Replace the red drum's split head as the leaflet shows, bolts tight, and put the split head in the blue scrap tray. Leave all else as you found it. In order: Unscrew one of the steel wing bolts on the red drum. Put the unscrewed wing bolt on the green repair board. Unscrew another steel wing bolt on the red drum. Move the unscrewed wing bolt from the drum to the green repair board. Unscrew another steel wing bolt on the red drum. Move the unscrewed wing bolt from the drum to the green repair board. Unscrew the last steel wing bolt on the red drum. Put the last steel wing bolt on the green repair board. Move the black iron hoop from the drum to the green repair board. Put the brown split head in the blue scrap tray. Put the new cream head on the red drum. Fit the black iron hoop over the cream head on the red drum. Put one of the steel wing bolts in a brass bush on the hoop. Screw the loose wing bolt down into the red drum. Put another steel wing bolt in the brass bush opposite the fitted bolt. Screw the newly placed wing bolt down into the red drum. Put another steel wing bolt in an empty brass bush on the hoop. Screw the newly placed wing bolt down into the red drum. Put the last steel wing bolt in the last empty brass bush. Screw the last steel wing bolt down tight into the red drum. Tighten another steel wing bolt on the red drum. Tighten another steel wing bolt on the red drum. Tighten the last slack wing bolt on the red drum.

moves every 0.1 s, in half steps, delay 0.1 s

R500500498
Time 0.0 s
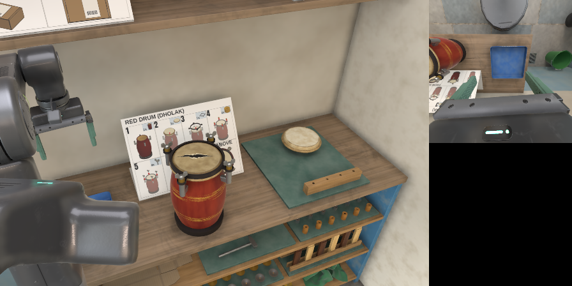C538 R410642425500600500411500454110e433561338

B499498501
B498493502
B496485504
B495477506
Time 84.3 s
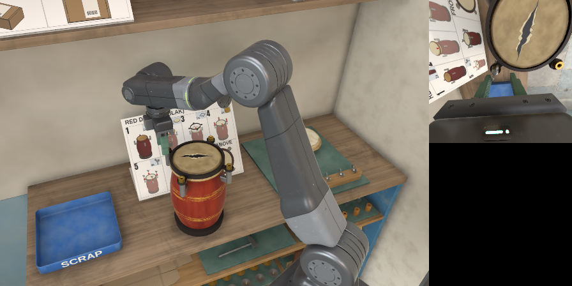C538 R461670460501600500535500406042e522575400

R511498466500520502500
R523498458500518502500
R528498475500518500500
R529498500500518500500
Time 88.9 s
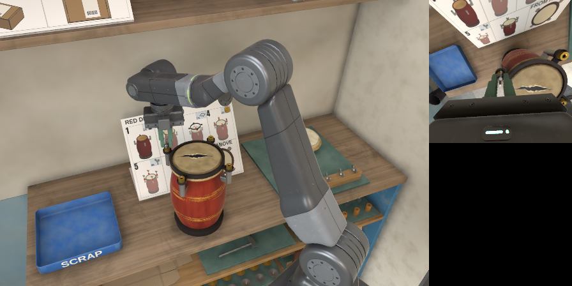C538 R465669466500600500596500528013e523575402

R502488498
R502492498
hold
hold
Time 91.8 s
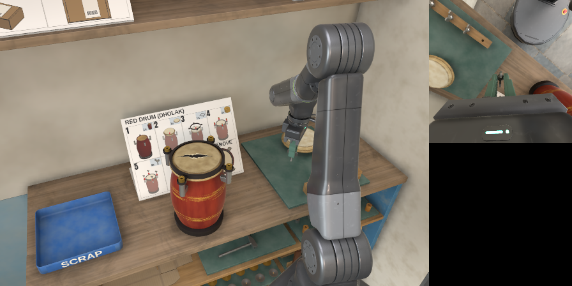C538 R572695482500600500441500419013e563571417

R593568513500574500500
R582564510500566498500
R560556508500548498500
R538548504500530498500
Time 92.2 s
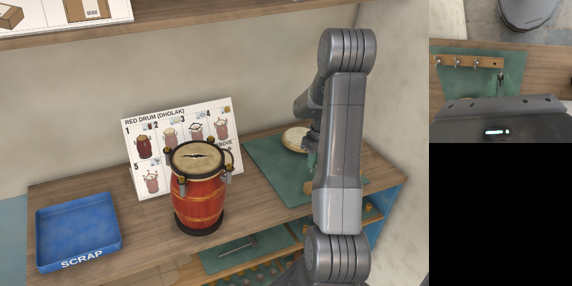C538 R590709485499600500410499456013e571578430

R518536500500514498500
R504524499
R498510500
hold
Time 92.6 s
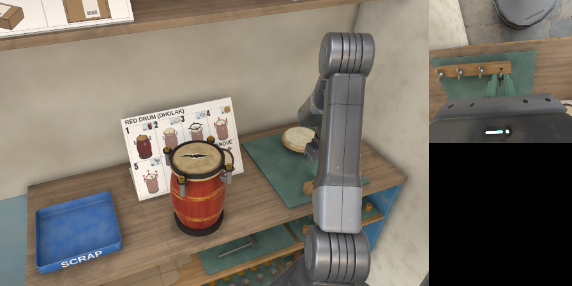C538 R592715486500600500408500462013e573582434

R500500498
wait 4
R498498498
R496498497
hold
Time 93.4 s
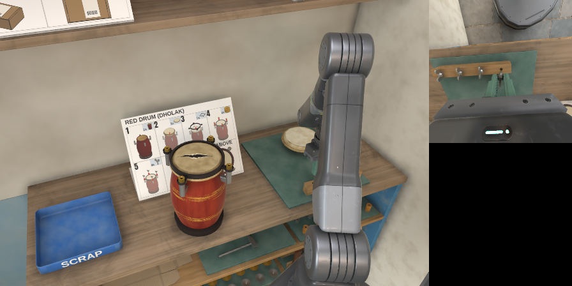C538 R592715486500600500408500461013e573582434

hold
hold
R498508498
R499516496
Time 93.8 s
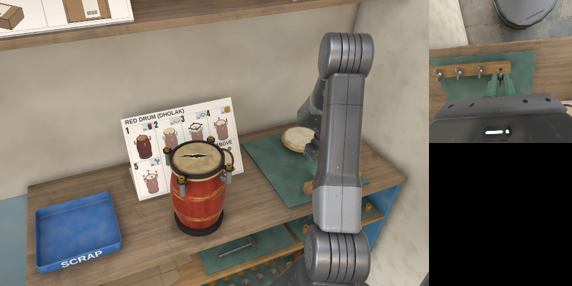C538 R592716485500600500408500461013e572582435

R499520496
R500520498
R500518498
R500516498
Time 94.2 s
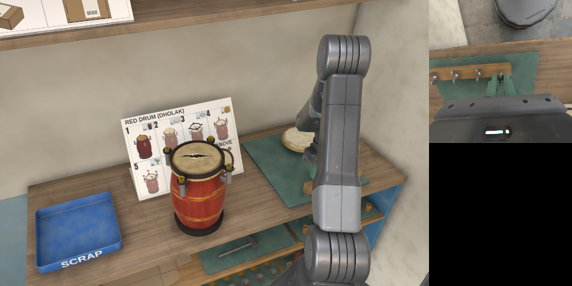C538 R592720485500600500408500461013e573584438

hold
hold
R498498498
hold
R498502498
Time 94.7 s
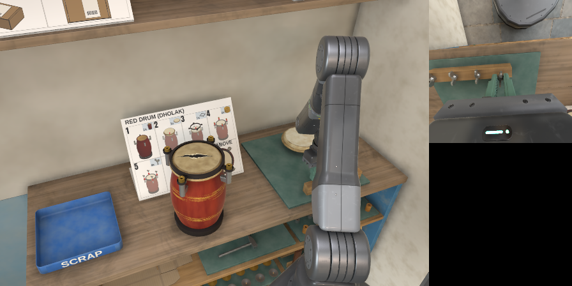C538 R592722485500600500408500461013e573585438

R500518498
R500532498500500500515
R500524498
hold
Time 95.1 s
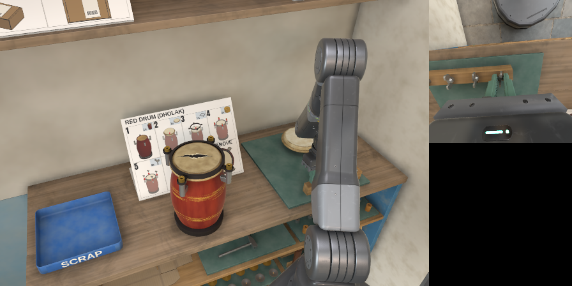C538 R592727485500600499408500461027e573588442

R498500498
R498494498
R500474498
R498454498502502500500
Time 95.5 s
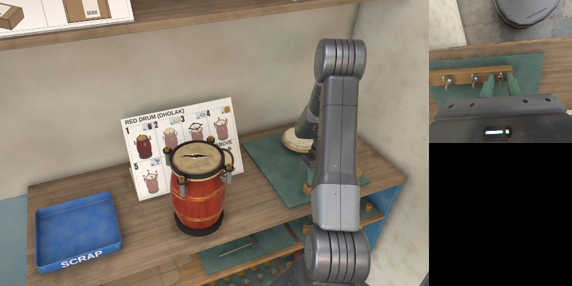C538 R592725485500600500408500461028e573587440

R486452499502504500500
R467456500500508500504
R445444501500512500500
R426426501500518500507
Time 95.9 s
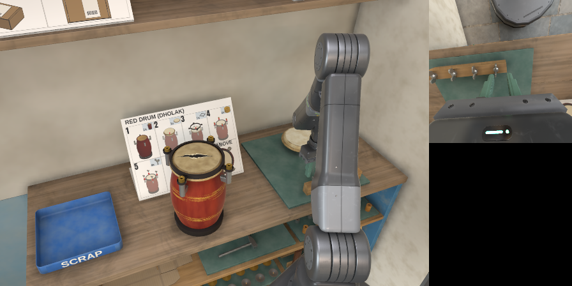C538 R585714486500600500406500467028e569580432

R416418501500520500500
R414416503500520500500
R414414503500520502500
R416414503500522502505
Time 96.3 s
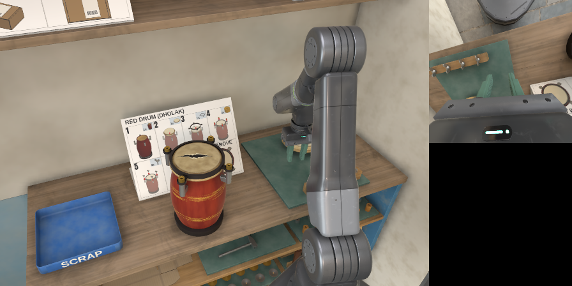C538 R567695486500600501402500482035e560572419

R414416501500522502500
R412418503500520500500
R412418503500522500500
R412422501500524502504
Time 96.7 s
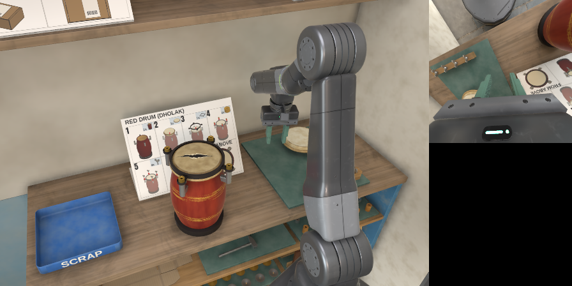C538 R548677487501600501400501499040e555568409

R406428499500526502500
R401438496498528500500
R392458488500530500500
R387478481500528502500
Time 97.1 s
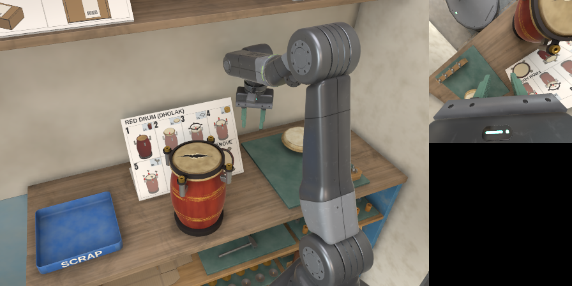C538 R526664486501600500402501520044e549567405

R393492476500524502500
R403498474500520502500
R421500478500514502500
R438500483500510502500
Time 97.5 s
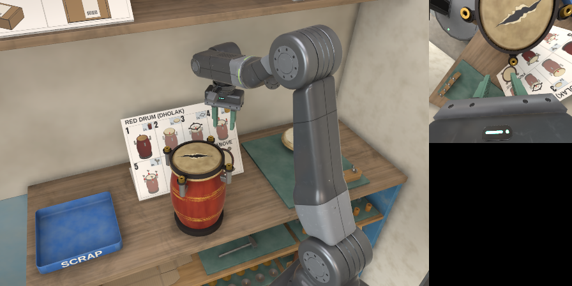C538 R505663481500600500406500534044e542569404

R460500488500508500500
R477500491
R491498494
hold
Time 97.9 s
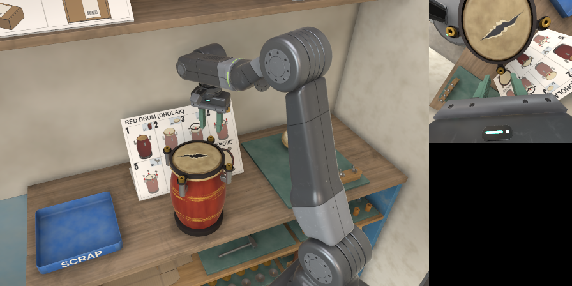C538 R498664479501600500407501538044e539570404

hold
R500500498
hold
hold
R502498498
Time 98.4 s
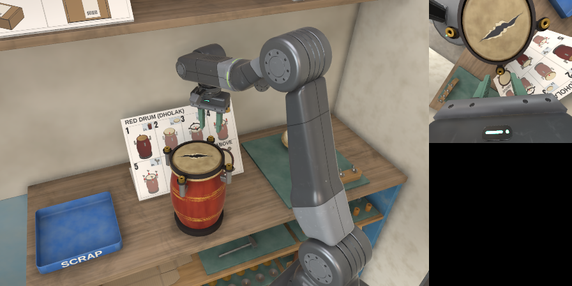C538 R498664479500600500407500538044e539570404

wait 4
R502498498
hold
hold
hold
R502518498
R502536498
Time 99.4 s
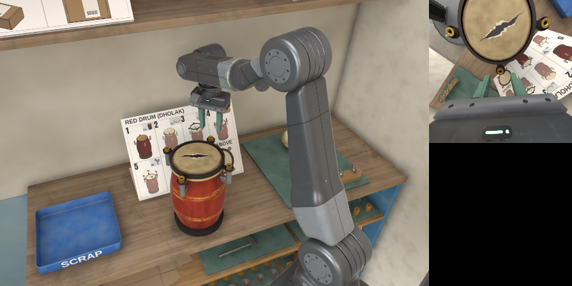C538 R498665479500600500407500538044e539570405

R502542498
R503538496
R502536498
R500532498
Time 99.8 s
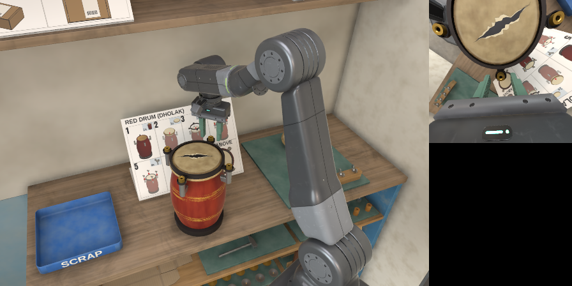C538 R499674480500600500407501538044e537572407

R500520498
R500506498
hold
R502498498500502500460
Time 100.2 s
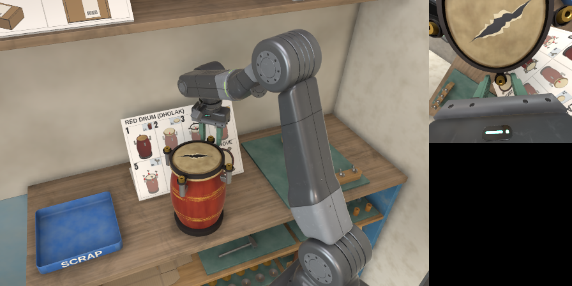C538 R499677479500600500407500538044e536572408

R500498498500502500460
R500498498500500500460
hold
R502500498502500500469
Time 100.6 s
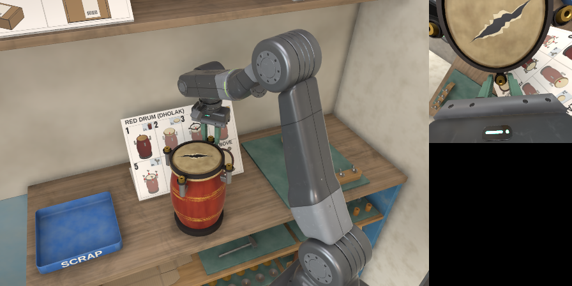C538 R498677479500600500408500538026e536572408

hold
hold
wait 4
R500488498
R500476498
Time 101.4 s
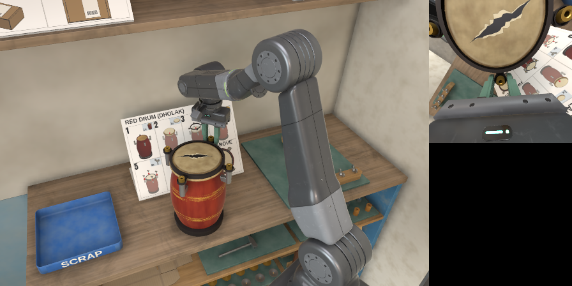C538 R499676479500600500408500538027e536572408

R500468498
R500468498
R499476494
R498486489498500502500
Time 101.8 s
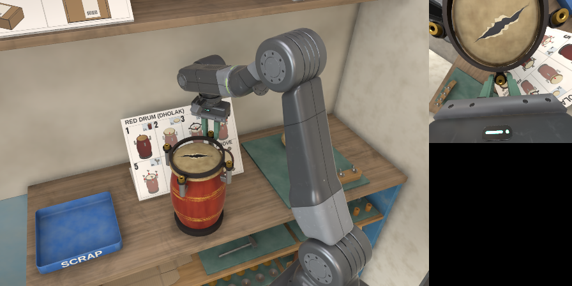C538 R498671479500600501408500538027e538570405

R496496489
R498504491
R499510494
R501512496502500500511
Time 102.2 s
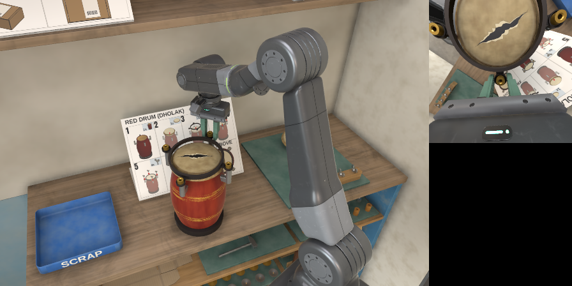C538 R498672478500600499408500538027e537570405

R500508498
hold
hold
hold
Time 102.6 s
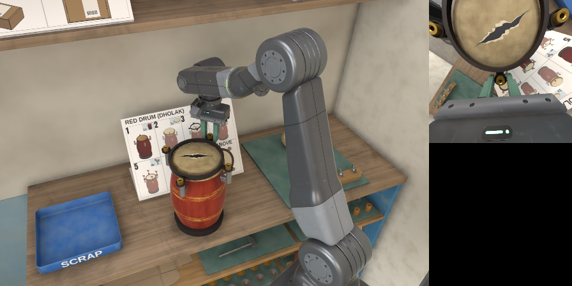C538 R498673477500600500408500538038e537571405

hold
R500494498
R500470498
R503448496500498500500
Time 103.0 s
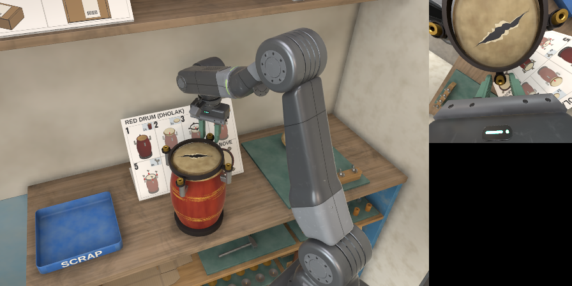C538 R498670478500600500408500538038e538570405

R506458489500486498500
R510484482502468498494
R514496472505446497500
R522496464505428495491
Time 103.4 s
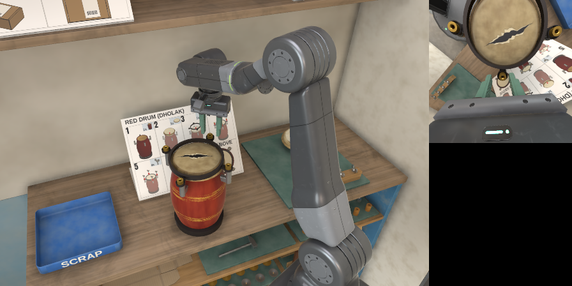C538 R499665474501600502401500515032e541567400

R522496460505422495500
R520498461503426495500
R517498469503440495500
R513498476503454496497
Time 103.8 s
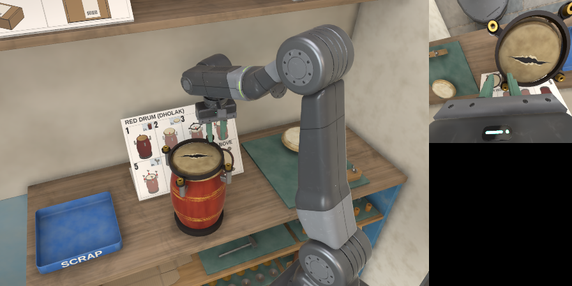C538 R504665466503600506407505463029e546564393

R509498484501468496500
R506498489500482498500
R503498495500492498500
hold
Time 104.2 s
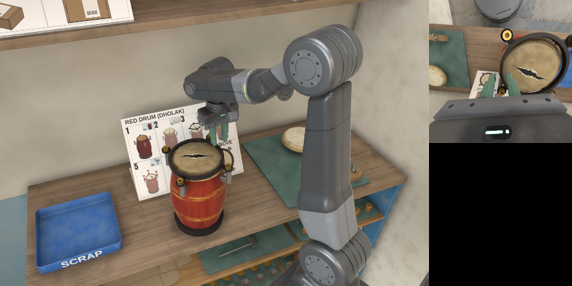C538 R505664464503600508415507448026e547564390

R500498498500500500500
hold
hold
hold
R502516500
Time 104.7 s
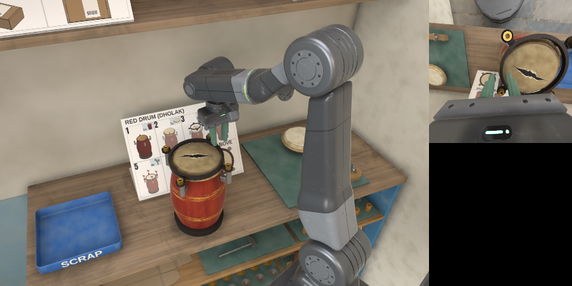C538 R505664464503600507415507448026e547563390

R502532500500502502500
R502536500
R502530498
R500516498
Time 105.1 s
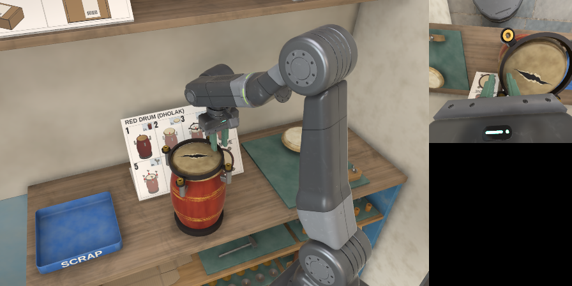C538 R505671464503600507414506449026e545565393

R500504498
hold
R502498498500500500474
hold
hold
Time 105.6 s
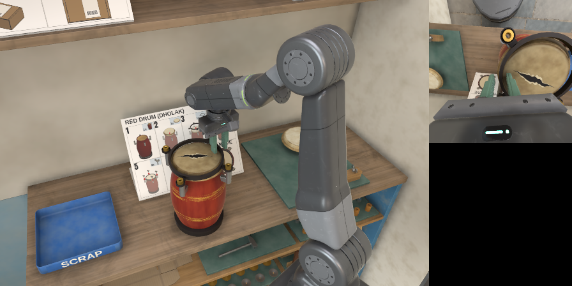C538 R505672464503600507414506449017e545565393

hold
hold
hold
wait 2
R500484498
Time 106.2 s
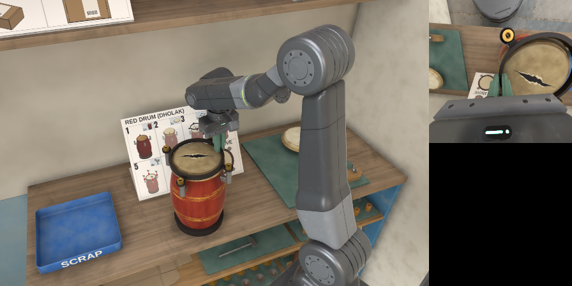C538 R505672464503600507414506449005e545565393

R500468498
R506458501500504502500
R517454507499514504500
R540460524499542504500
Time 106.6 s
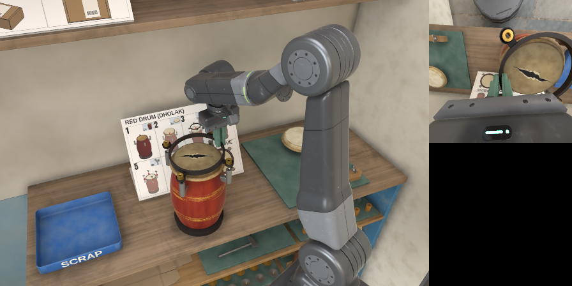C538 R507665465503600507412506453005e548564391

R565466540501568506500
R578476546498578508500
R580486547498580508500
R579504543499582506500
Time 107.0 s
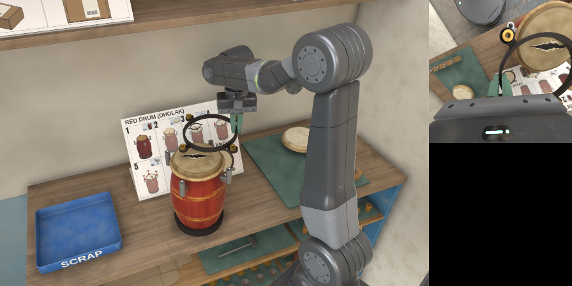C538 R522660475503600505400502507005e552563394

R580522537501580504500
R580546528501580504500
R577568524501580506500
R571584521501580504500
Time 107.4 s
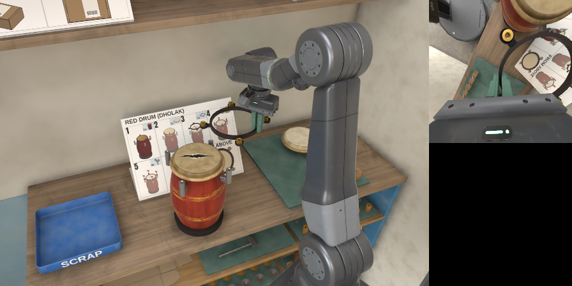C538 R539670482502600503423500564005e554565402

R566592517501580504500
R556596515501580504500
R545596517501580504500
R537596518502580502500
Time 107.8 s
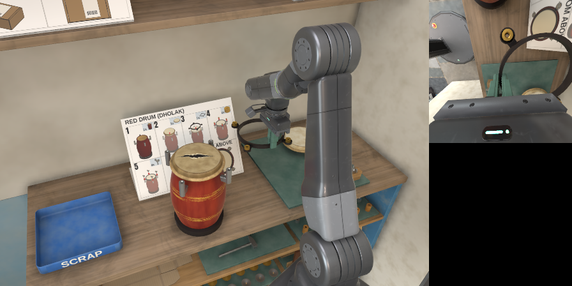C538 R552691487501600500475500597005e554571416

R533594519502580502500
R529594518502580502500
R527596520502580500500
R523596517502570500500
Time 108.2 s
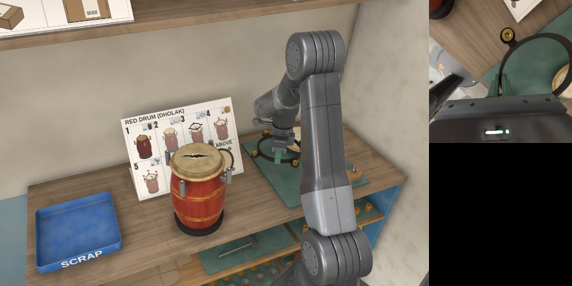C538 R559712492500600499536501593005e555582433

R518594512504554501500
R509580504504528499500
R502564500502508498500
R498542498
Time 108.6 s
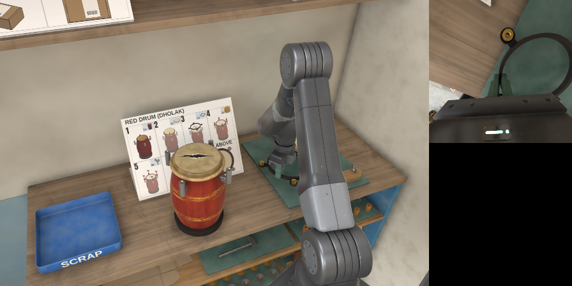C538 R561731494499600499559501581005e554593446

R498524498
R500514498
R500512498
R500512498
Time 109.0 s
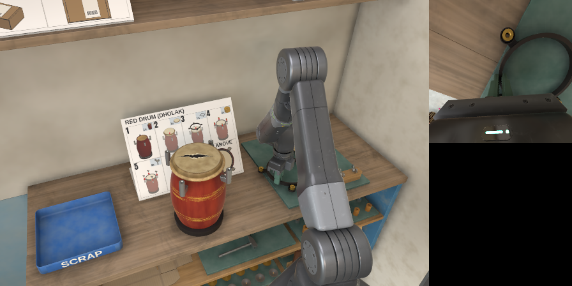C538 R561736494500600499559501581005e553596448

R498512498502500498500
hold
hold
R501498496
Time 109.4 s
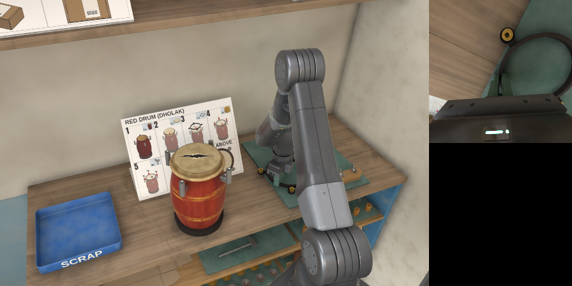C538 R561737494500600501559499581005e553597449

hold
hold
R500500498498500500520
hold
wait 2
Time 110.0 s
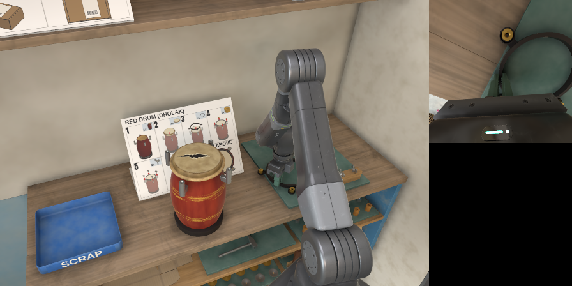C538 R561737494500600500559500581005e553598450

hold
hold
R499494496
R499474496
